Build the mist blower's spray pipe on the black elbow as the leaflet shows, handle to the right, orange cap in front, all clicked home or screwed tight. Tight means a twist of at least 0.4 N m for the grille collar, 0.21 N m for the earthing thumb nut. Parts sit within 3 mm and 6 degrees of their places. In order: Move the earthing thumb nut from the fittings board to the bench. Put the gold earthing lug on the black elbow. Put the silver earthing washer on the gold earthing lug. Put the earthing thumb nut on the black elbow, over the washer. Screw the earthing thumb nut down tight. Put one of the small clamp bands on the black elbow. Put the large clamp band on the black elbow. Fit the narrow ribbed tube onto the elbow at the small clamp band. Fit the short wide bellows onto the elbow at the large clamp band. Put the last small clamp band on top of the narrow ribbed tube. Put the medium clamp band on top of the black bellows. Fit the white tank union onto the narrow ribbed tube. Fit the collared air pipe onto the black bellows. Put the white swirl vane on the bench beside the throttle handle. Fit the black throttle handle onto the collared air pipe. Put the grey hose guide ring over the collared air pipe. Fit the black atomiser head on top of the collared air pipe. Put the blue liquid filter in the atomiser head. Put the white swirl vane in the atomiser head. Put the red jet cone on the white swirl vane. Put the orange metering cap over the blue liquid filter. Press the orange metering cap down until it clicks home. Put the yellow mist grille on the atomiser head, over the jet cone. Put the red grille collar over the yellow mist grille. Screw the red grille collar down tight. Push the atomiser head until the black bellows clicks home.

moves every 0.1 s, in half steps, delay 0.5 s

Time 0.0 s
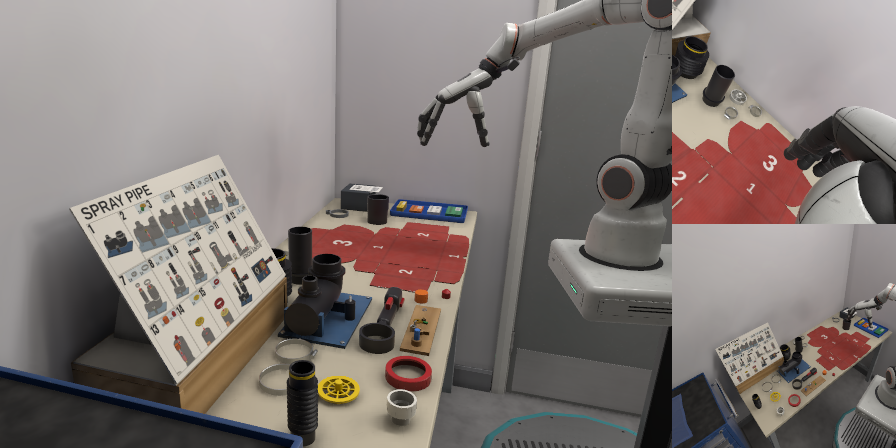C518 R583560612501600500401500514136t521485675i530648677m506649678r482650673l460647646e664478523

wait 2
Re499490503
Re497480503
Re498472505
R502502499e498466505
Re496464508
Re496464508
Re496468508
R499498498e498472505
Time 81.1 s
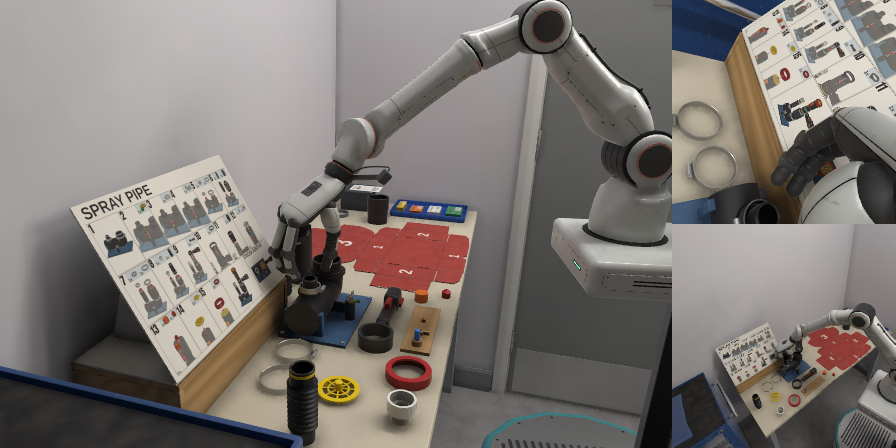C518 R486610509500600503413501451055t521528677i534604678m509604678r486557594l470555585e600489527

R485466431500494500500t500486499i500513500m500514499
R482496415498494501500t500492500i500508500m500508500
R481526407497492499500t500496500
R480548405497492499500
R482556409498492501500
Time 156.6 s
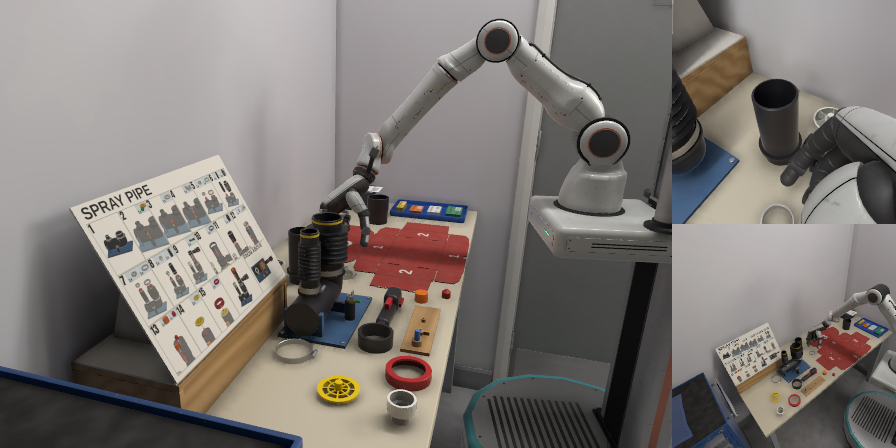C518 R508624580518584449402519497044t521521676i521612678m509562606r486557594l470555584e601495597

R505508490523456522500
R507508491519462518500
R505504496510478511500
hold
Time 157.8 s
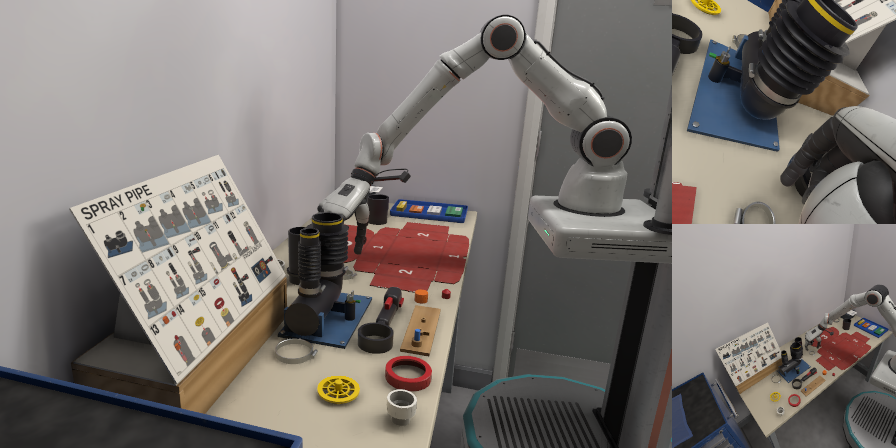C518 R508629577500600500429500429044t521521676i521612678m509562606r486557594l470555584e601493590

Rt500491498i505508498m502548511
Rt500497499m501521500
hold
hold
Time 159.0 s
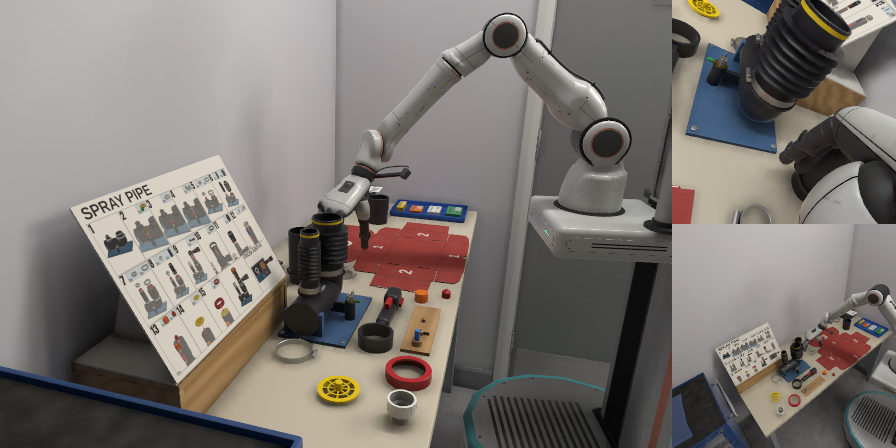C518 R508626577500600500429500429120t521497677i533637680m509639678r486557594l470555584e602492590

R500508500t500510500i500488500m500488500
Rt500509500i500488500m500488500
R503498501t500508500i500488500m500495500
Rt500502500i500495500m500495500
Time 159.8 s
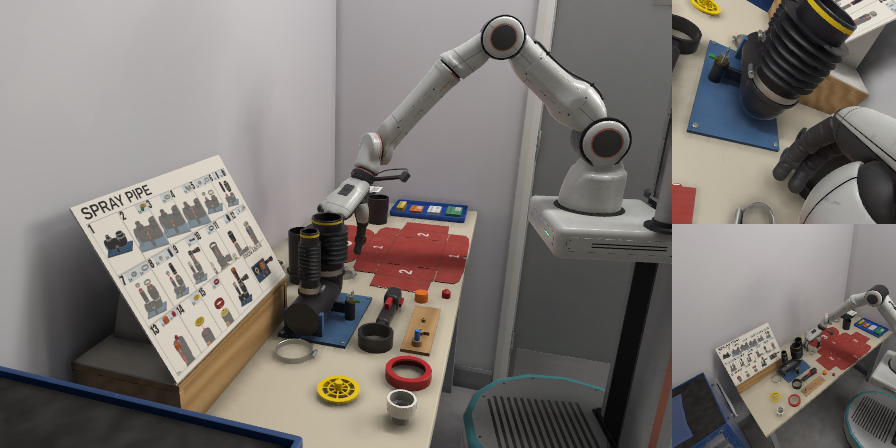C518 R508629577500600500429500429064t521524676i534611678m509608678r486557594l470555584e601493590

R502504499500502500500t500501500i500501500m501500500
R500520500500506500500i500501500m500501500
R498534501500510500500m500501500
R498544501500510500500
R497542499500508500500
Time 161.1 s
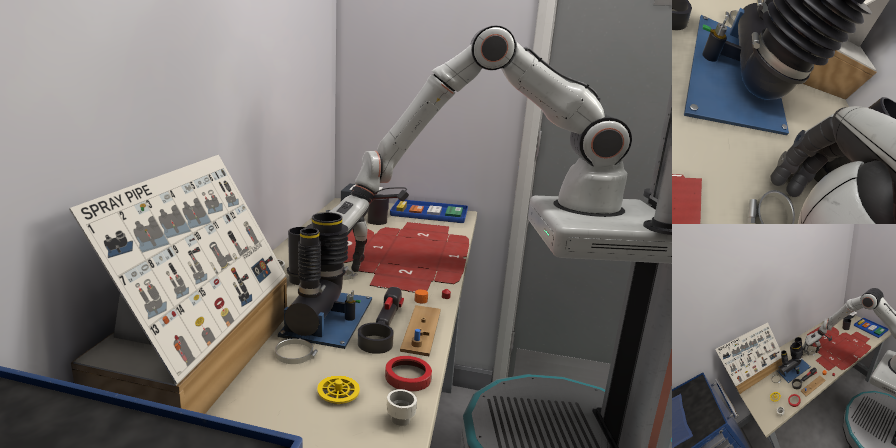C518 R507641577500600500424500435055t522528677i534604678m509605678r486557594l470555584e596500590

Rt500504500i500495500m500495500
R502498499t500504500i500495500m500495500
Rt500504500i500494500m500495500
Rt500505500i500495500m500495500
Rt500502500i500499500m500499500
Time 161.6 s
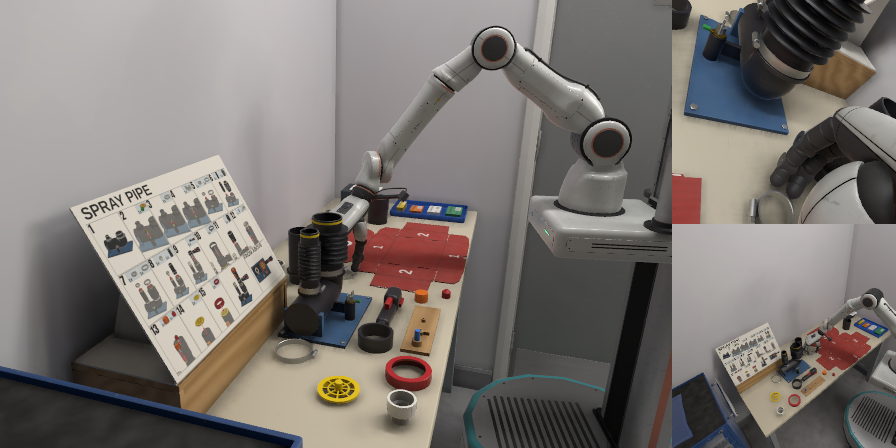C518 R507641577500600500424500435049t521531677i534601678m509601678r486557594l470555584e596499590

Rt501507499i499498499m500498499r500500499l501500499
Rt501512497i499496498m500496498r500500496l501501496
R503498501t501513497i499494498m500495498
R503486501m500495498r500500496l501501496
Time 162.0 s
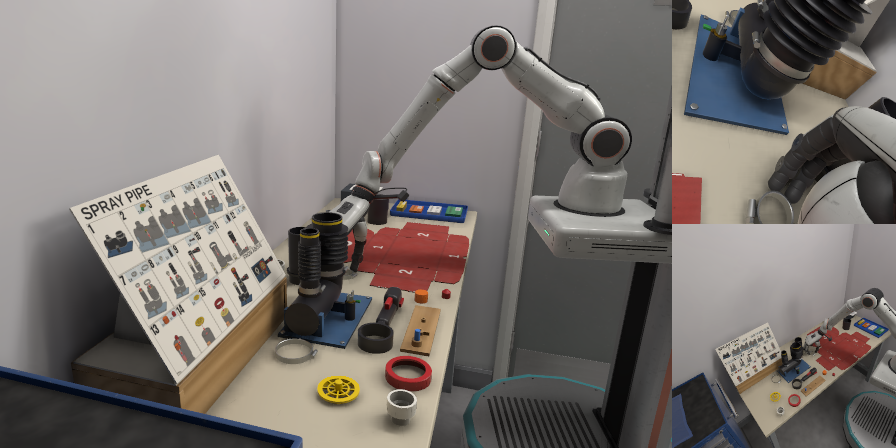C518 R507641577500600500424500435040t521533677i534595678m509595678r486557594l470555584e596499590

R500468500t501512498i499493499m500493498r500500496l501501497
R500460500r500500496l501501497
R502464499r500501496l500501497
R503474501t500513497m500494498r499501496l500501497
hold
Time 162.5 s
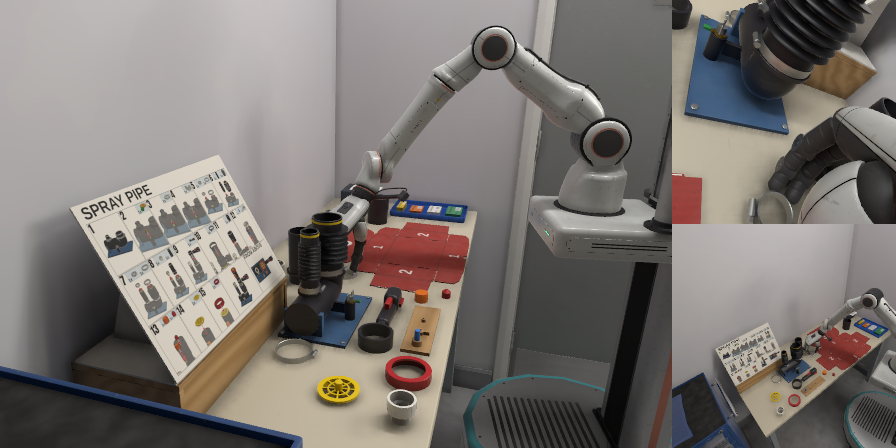C518 R507641577500600500424500435038t521535676i534595678m509595678r486557590l470556581e596499590

Rr499501496l500501497
hold
R500496500
R500480500r500502498l500501499
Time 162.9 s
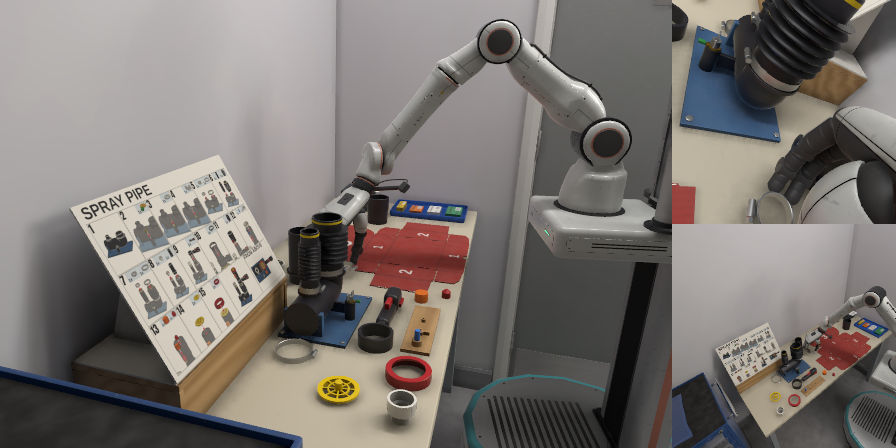C518 R507634577500600500424500435038t522535677i534594678m509594678r486558586l470557577e599495590

R502456499
R503428501500498500500
R502406499500496500500
R502388499499494498500
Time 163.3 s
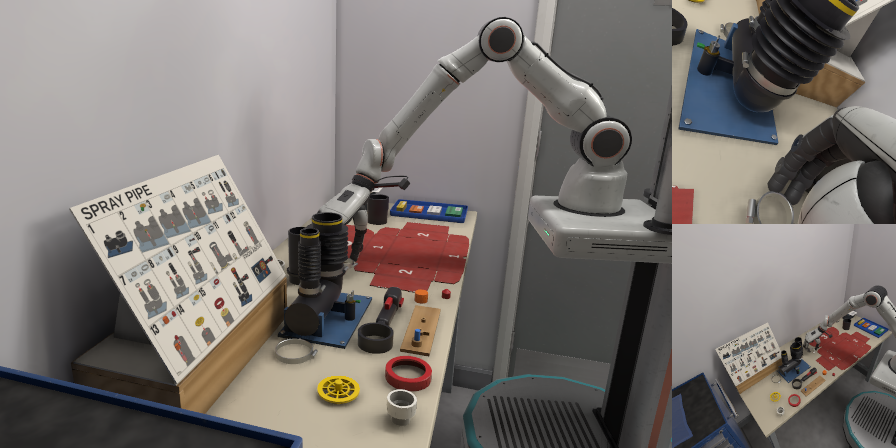C518 R507633577500600500424500435038t521535677i534594678m509594678r486559581l469559573e600495590

R503380497499494498500
R511382483499494498500
R520386461499494498500
R529402434499494498500
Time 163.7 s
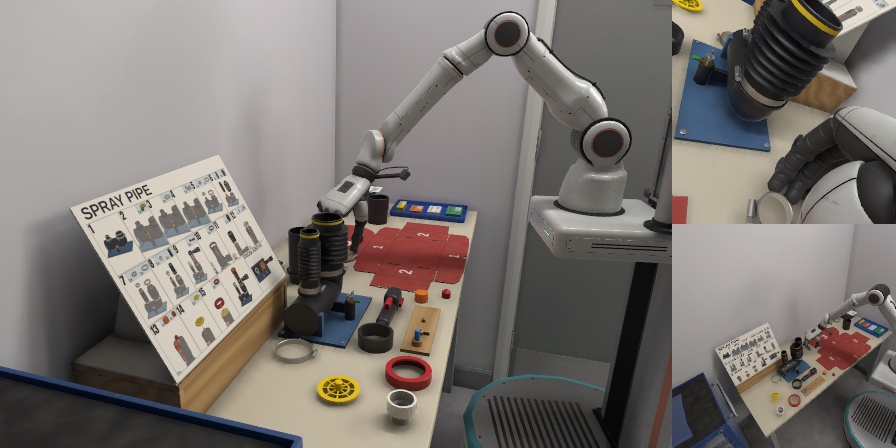C518 R507625577499600500424500434038t521535677i534594678m509594678r486560580l469560572e604490589

R533424416499494498500
R516436403499494498500
R488442398499492498500
R458450402499492498500
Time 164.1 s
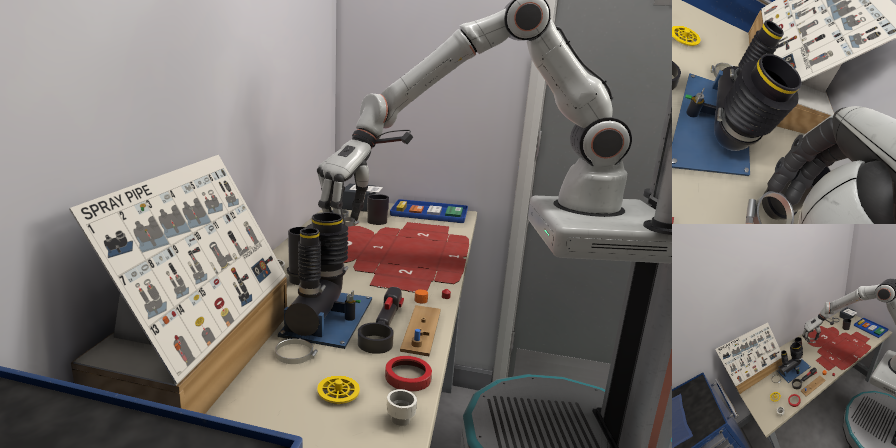C518 R508600576499600500427500432038t521535677i534594678m509594678r486560579l469560572e615481587

R437456408499494498500
R427462412498494501500
R429470411498494501500
R438486401498494501500
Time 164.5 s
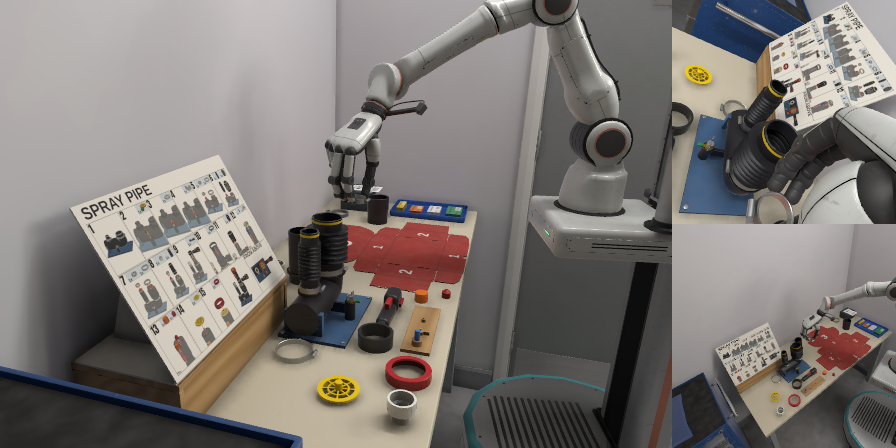C518 R513582558499600500430500429038t521535677i534594678m509594678r486560579l469560572e625474580

R450508397497496503500
R462526401497496503500
R474536416497496503500
R485542448
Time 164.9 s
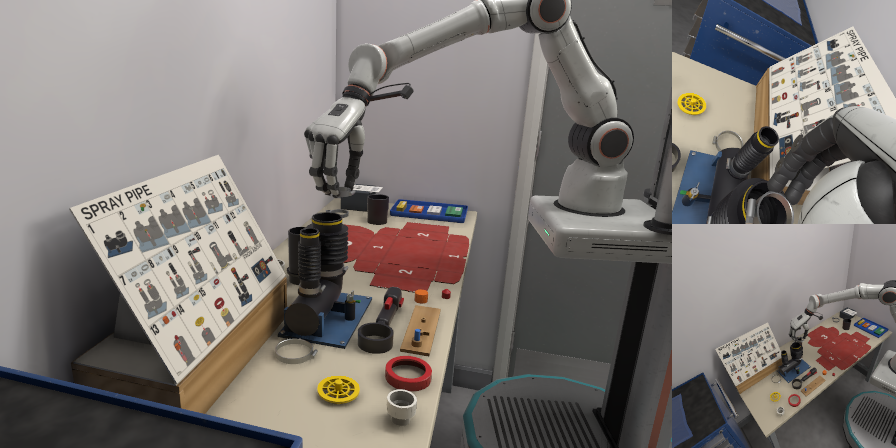C518 R500573538501600501434502425038t521535677i534594678m509594678r486560579l469560572e616479574

R495542481
R499528498499500503500
hold
hold
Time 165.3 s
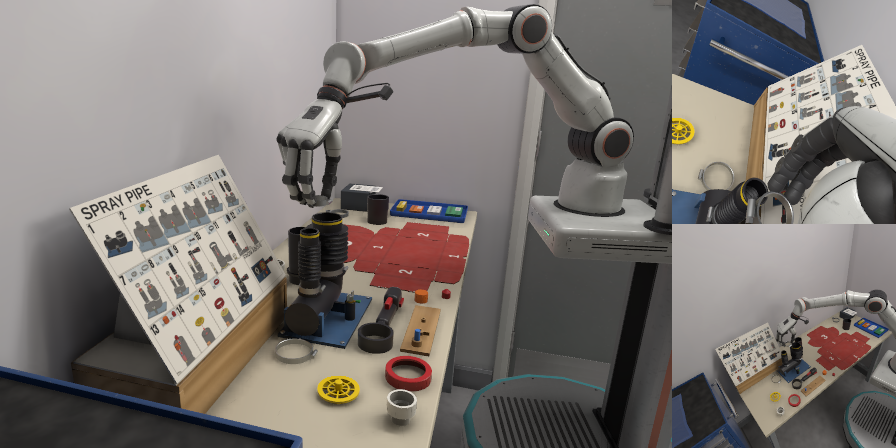C518 R488574516502600501437502423038t521535677i534594678m509594678r486560579l469560572e604491565

hold
R503498503498500501500
hold
R501504502
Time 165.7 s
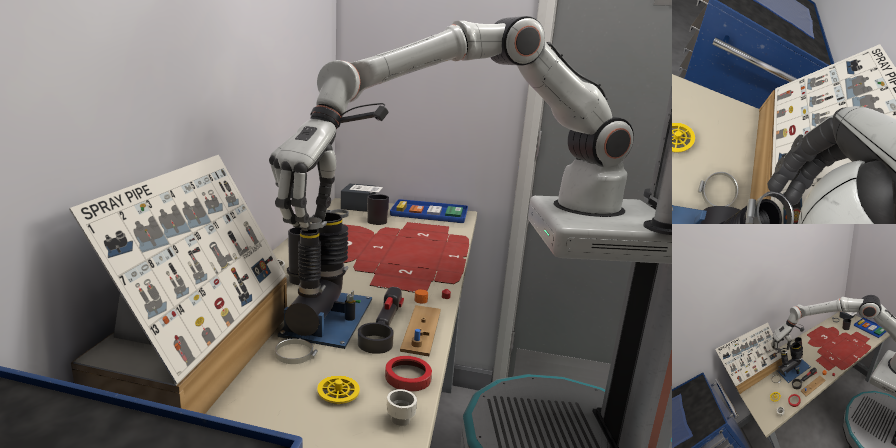C518 R486582509501600501438502422038t521535677i534594678m509594678r486560579l469560572e600496562

R498520501498496501500
R498536501496496501500
R499540503
R503532501
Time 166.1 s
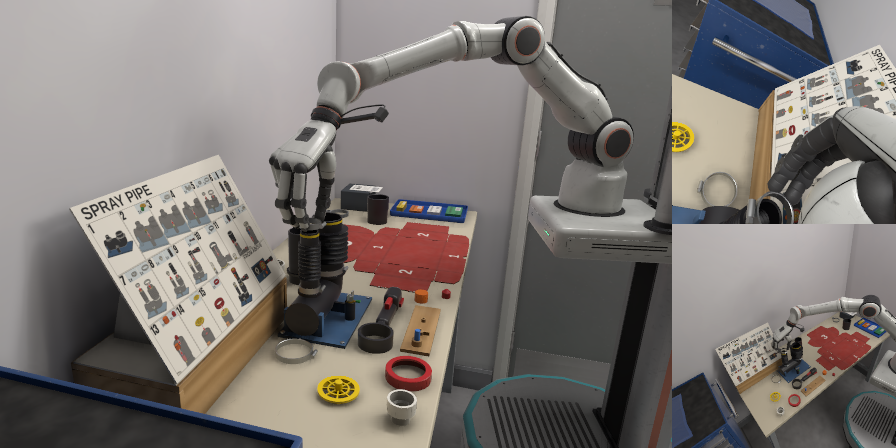C518 R486582509501600500438501422038t521535677i534594678m509594678r486560579l469560572e600495562

hold
R503502501
hold
hold
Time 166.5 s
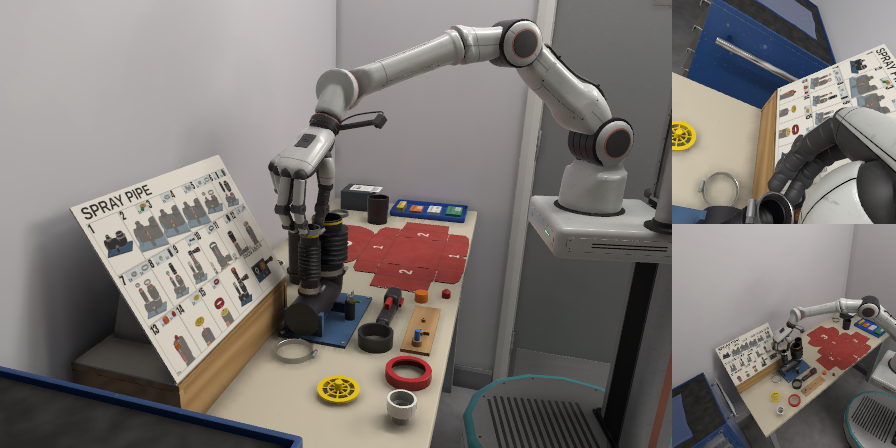C518 R485588509500600499439499421038t521535677i534594678m509594678r486560579l469560572e598498562

Rt500508499i500496499m500497499
Rt500501500i500499500m500499500
Rt500499500i500501500m500501500
Rt500499500i500502500m500502500
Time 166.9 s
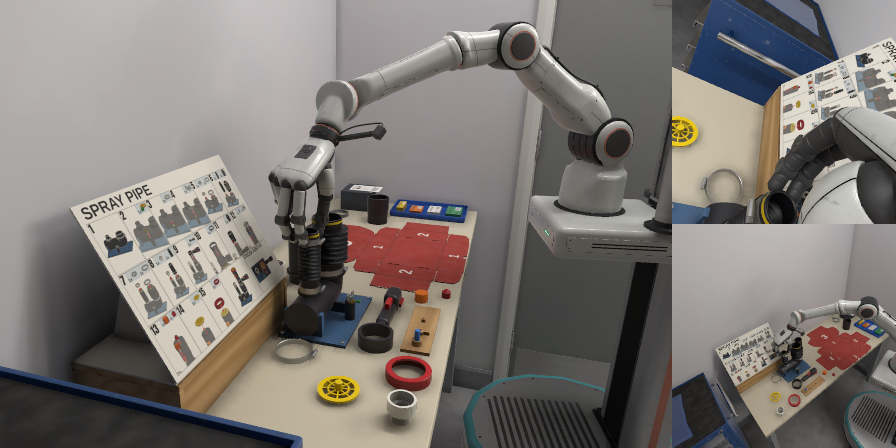C518 R485591509500600499439499421038t521535676i534594678m509594678r486560579l469560572e598498562

Rt500498500i500502500m500502500
Rt500498500i500503500m500503500
Rt500493500i500508500m500508500r500499502l501498503
Rt500495500m500508500r500499505l500498504
Rt500498500r500496507l501497508
Rr500498508l500499505
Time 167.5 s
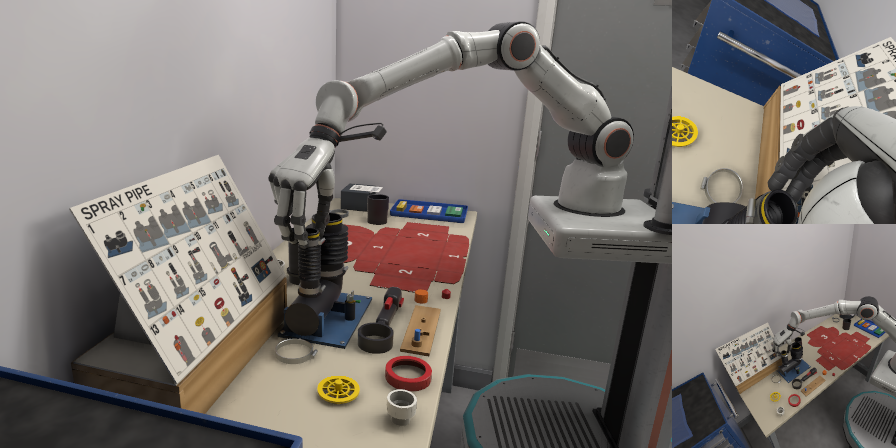C518 R485591509500600499439499421042t521533677i534596678m509596678r486560579l469560572e598498562

R501488502r500500506l500500504
R501466502r500501505l501500502
R503448501r500500503l501500502
R503442503r500500503l501500502
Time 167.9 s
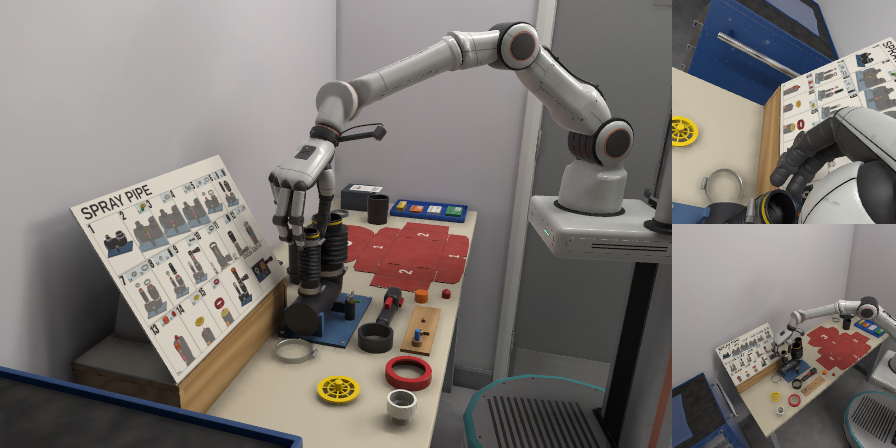C518 R485591509500600499439499421055t521527677i534604678m509604678r486559583l469558576e598498562

R503454503499498498500r500500502l500500502
R503478501l500499502
R503494501500500500500
Rl501499501
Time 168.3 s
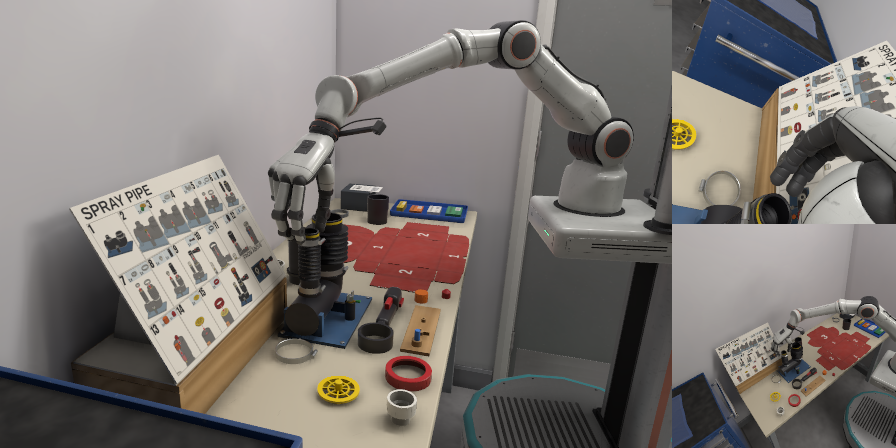C518 R485587509500600499439499421055t521528677i534604678m509605678r486557591l469557581e598498562

hold
hold
hold
R501498504
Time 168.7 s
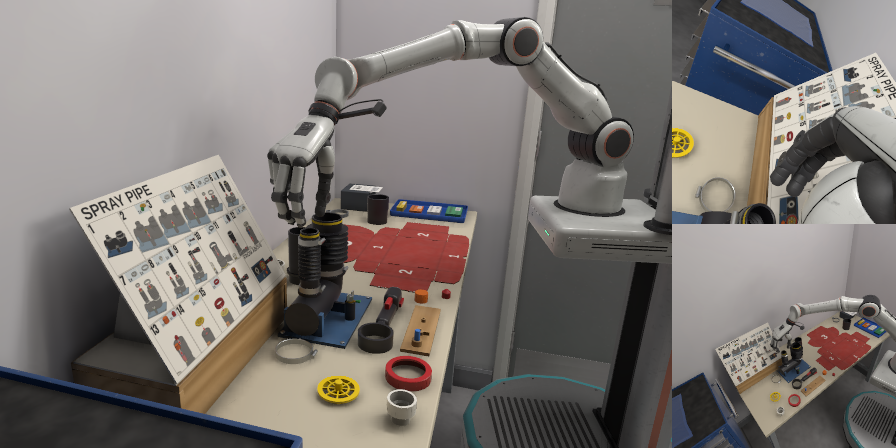C518 R485580509501600498440499420055t521528677i534604678m509605678r486557594l469556584e600496562

hold
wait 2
Rt500499500i499502500
Rt500492501i498511502m499489494
Rt500477502i494525502m498469475
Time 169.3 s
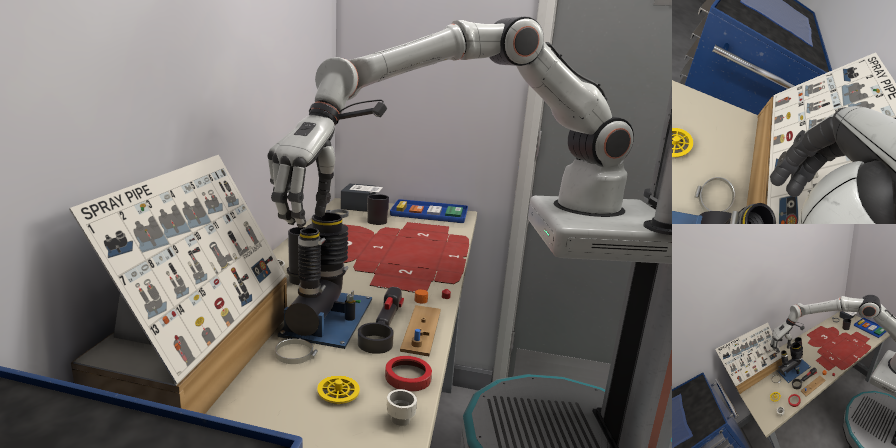C518 R485580509500600499439499420055t521528677i534604678m509605678r486557594l470555585e600496562

Rt501469501i491534499m499459447
Rt501467497i492529496m500474446
Rt500478496i493518496m502491460
Ri497507498
Rm501499491
Rt500499500
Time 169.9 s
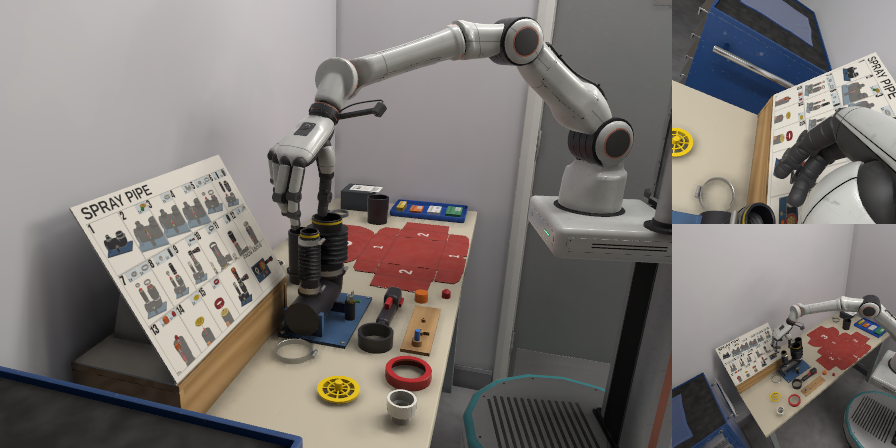C518 R485580509500600499439499420069t521512679i530624681m507580660r486557594l470555585e600496562

hold
R504496499t500509502i499491502
R501486485501504502500t500512502i499485502
R496480465503510503500t500512501i500484501
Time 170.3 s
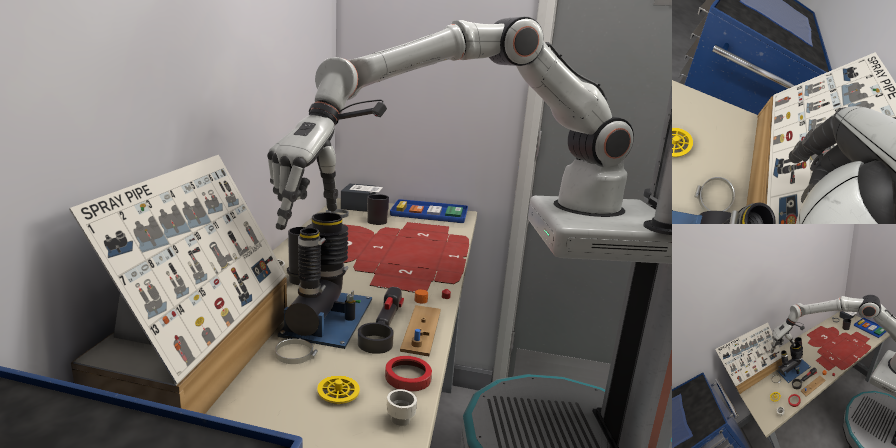C518 R485580509500600498439499420100t521484675i522648676m509562608r486557594l470555585e600496562

R489484434507518508500t500511500i500489500
R484504414510524511500t500510500i500490500
R488540419512530510500t500510500i500496500
R491574441515532512500t500509500i500496500
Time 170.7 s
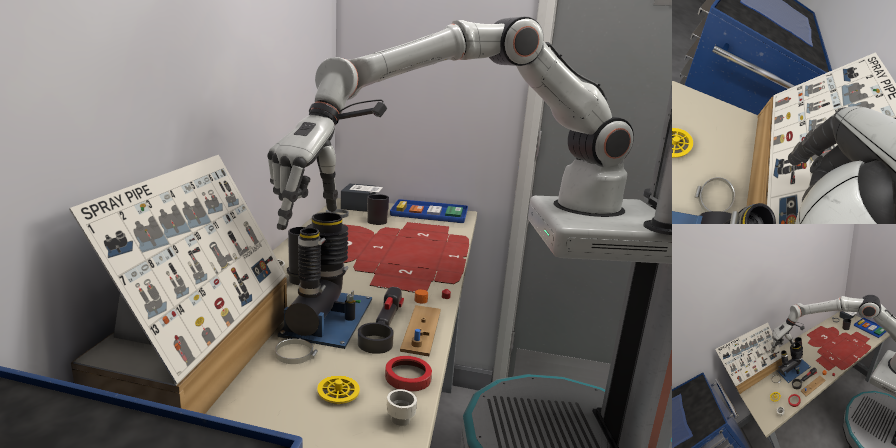C518 R485579508500600499439499421091t521489676i521642678m509562605r486557594l470555585e600496562

R494598462515532512500t500503500i500496500
R497608475515530512500t500503500
R499616481515530512500t500502500
R501616480515528512500t500499500i500500499
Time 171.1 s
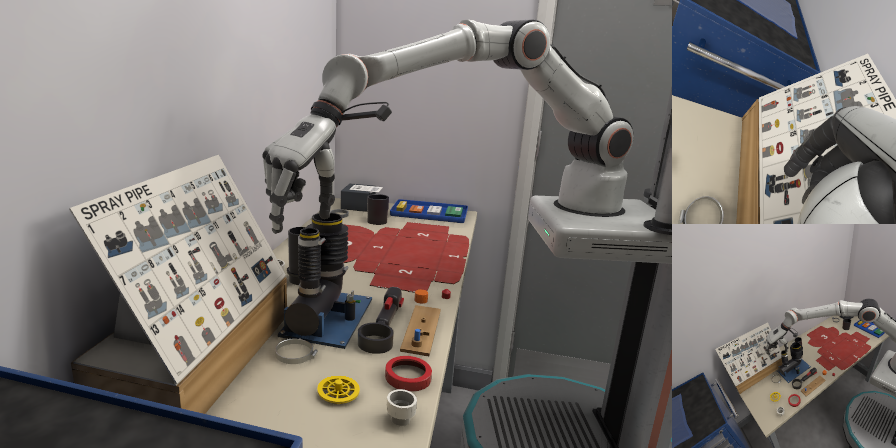C518 R482579494496600505428500431068t521504677i521625678m509562605r486557594l470555585e601498555

R500608483515528512500t500503500i500496500
R499598485514524510500t501518499i502481499m500500497r500500497l500500497
R499576492509516507500t500501499i500501500m499500500r499500500l501500500
R501556497506508504500t500496500r500500501l500500501
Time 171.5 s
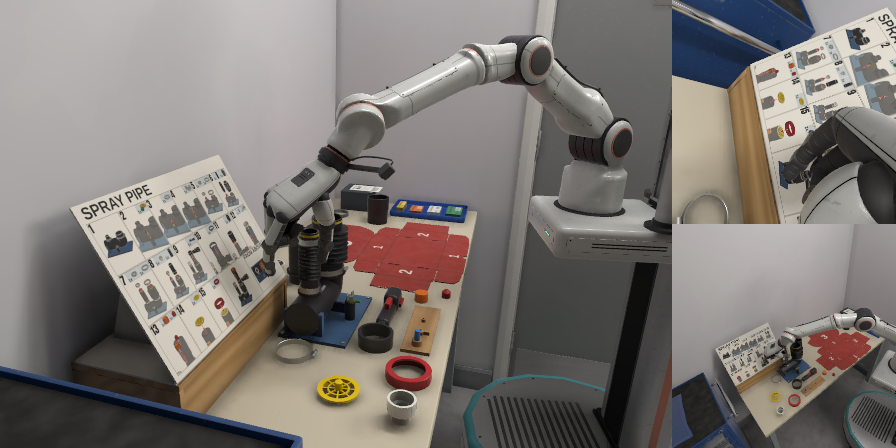C518 R480601487493598517413502450060t521510677i521621678m509562605r486557594l470555585e599505544

R501528502m500500502
R503510501501500502500
R503498501
hold
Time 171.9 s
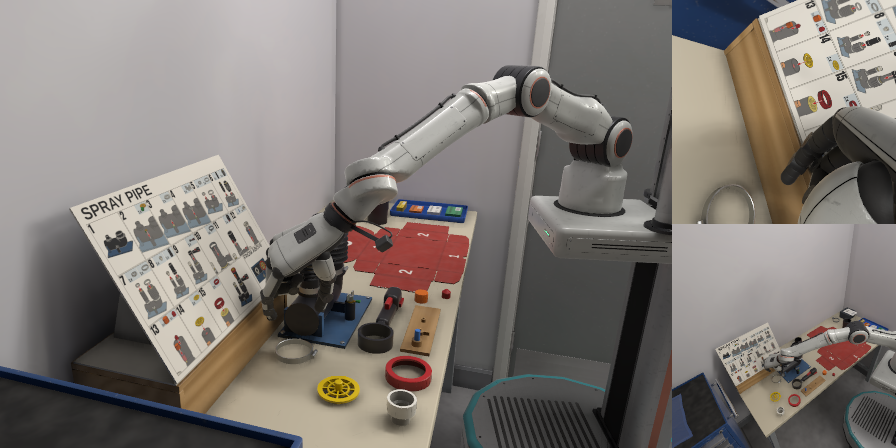C518 R479625483492596528405501469043t522521676i522610678m509562604r486557592l470555583e596524532

hold
hold
R500514500500498500500
R497530499500494500500
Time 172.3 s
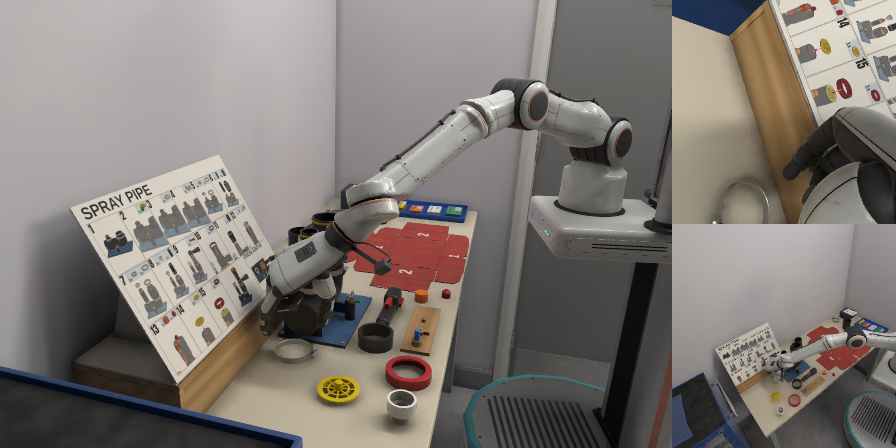C518 R479629483491595530404500471058t522512677i521621678m509562606r486557594l470555585e595527531

R497544499500494500500
R498542501500496500500
R500536500499496503500
R503528501499498503500
R503516501
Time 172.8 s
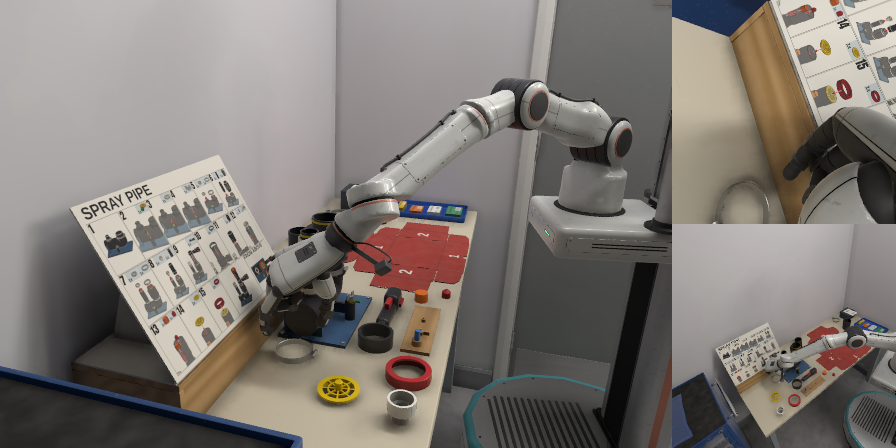C518 R479630483491595529405500470058t522512677i521621678m509562606r486557594l470555585e595528531

hold
hold
R503500503t501503500i500496501
R503496503t501505500i500494500
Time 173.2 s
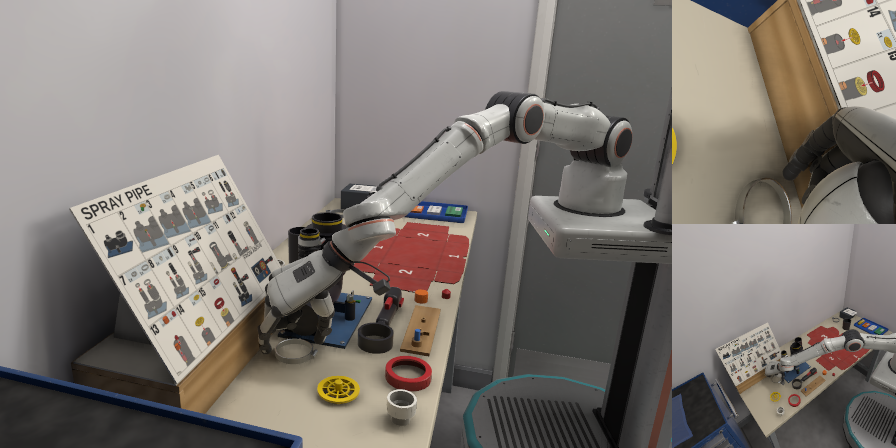C518 R478639482490595529406500466058t522512677i521621678m509562606r486557594l470555585e594534531

Ri501495500
Rt500504500i500495500
R503496501t500504500i500495500
Rt500504500i500495500
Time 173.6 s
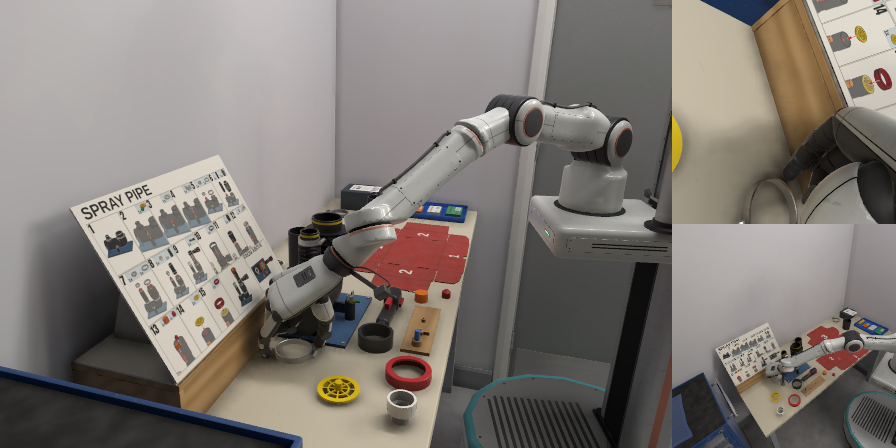C518 R478641482489595529406500466058t521512677i521621678m509562606r486557594l470555585e593535530

Rt500504500i500495500
Rt501500500i500499500
Rt501505500i501495500m500500498r500500498l501500499
Rt501510499i501490499m500499495r500500496l501500496
Rt500513499i501488499r500500496
